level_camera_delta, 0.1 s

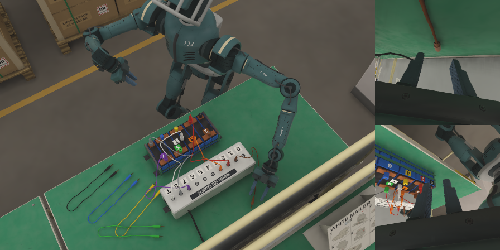R -308 1333 940, 53 85 -2, 4 0 100, 20. L 250 1577 458, -40 57 -71, 87 0 -49, 44. Base. Camera 1617, -4 88 47, 100 4 0

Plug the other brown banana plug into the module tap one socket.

R500500500 L500500500500500500500 B500500500
